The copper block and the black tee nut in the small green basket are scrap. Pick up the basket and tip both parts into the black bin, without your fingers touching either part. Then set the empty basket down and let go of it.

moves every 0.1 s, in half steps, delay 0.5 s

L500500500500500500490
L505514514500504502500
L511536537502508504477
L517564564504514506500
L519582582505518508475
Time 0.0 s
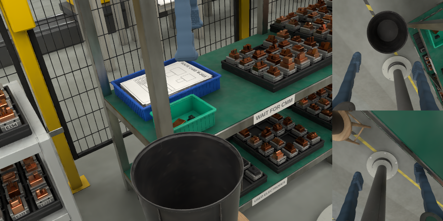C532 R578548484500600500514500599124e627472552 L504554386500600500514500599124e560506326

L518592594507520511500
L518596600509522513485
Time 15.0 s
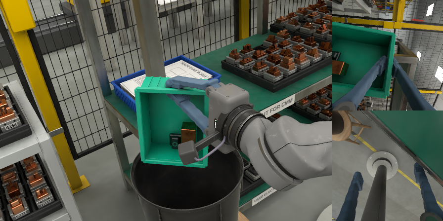C532 R578548484500600500514500599124e627472552 L494576389443492582509400497004e611584360

L496516480545500490500e473500534
L501516518539504483500e494508548
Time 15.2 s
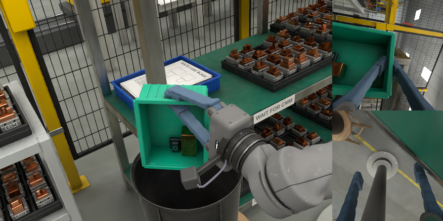C532 R578548484500600500514500599124e627472552 L493579384442480579509402482004e608584362

L508516551532506480500e516516555
L509514561526506482500
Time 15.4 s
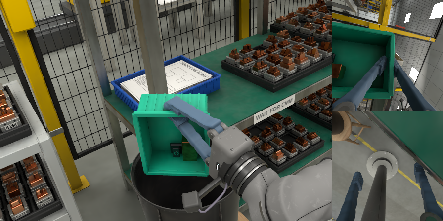C532 R578548484500600500514500599124e627472552 L492581379441469575510406469004e605583363

L508514549
L504510526507504493500
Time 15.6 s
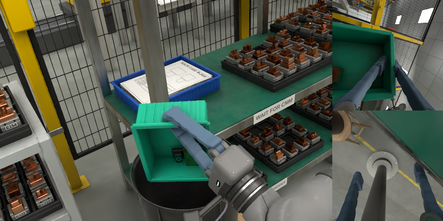C532 R578548484500600500514500599124e627472552 L492583376440459569508411454004e602583365

L501504508
hold
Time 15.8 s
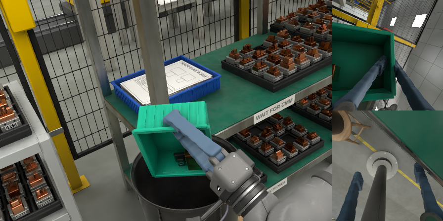C532 R578548484500600500514500599124e627472552 L492584379439456566503415447004e602584369

hold
L503488514492500501500
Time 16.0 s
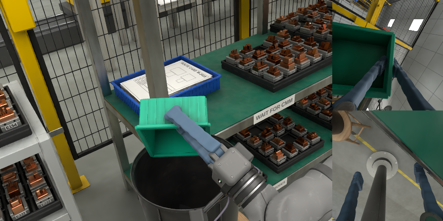C532 R578548484500600500514500599124e627472551 L493585384438455565499418442004e604585373

L504472528482500503500
L506458545470500504500
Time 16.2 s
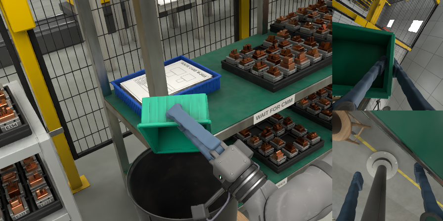C532 R578548484500600500514500599124e627472551 L493586385438456565497419442004e605585374

L510450553463500505500
L511452561457500507500
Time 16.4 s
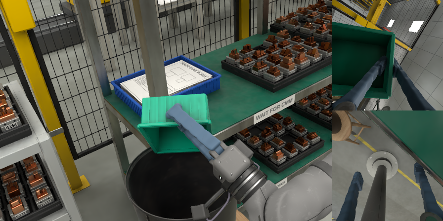C532 R578548484500600500514500599124e627472552 L493586385438456565497419442004e605585374

L513454565455502506500
L516462572455504506500e524506504
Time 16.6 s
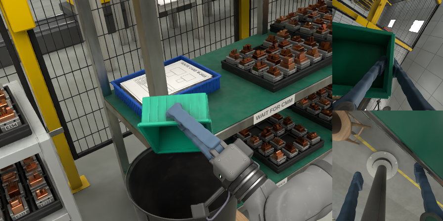C532 R578548484500600500514500599124e627472552 L493584387439458567497416446004e606586374

L522470578455506508500e522504506
L527482584455508508500e519504508
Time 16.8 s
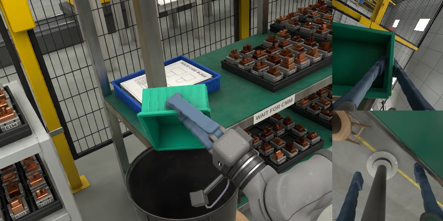C532 R578548484500600500514500599124e627472552 L494579392439467572498410457004e610587375

L533492589455510508500e518504505
L539504591455512508500e520504506
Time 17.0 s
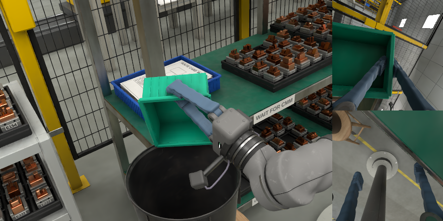C532 R578548484500600500514500599124e627472552 L495576398440476576500405470004e613587375

L545514594455514508500e519504508
L548522596457514511500e519504512
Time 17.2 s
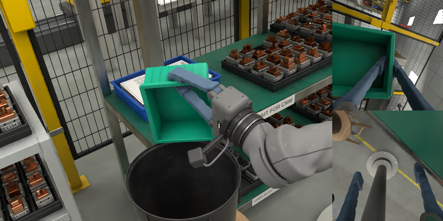C532 R578548484500600500514500599124e627472552 L497573405441486580501401483004e615588375

L552528599457516511500e519504516
L554532601459518513500e518504520
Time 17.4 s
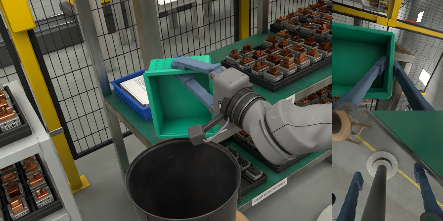C532 R578548484500600500514500599124e627472552 L498573410443493582503400493004e616588376

L558538601459518513500e516504523
L558542601459520513500e516502527
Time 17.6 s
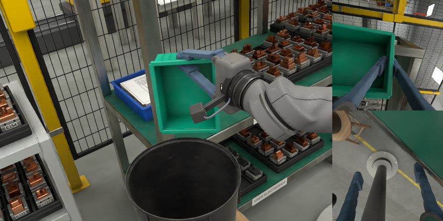C532 R578548484500600500514500599124e627472551 L502574418446503584505400506004e618588377

L558546599459520513500e516502531
L556550597461522515500e515502535
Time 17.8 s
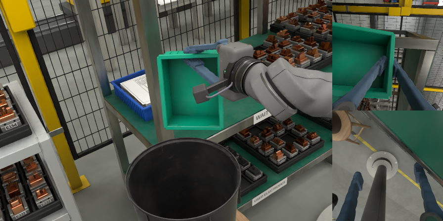C532 R578548484500600500514500599124e627472551 L507577429450514586509403522004e620589378

L557554595461522517500e515500539
L553560593460522519500e517500541
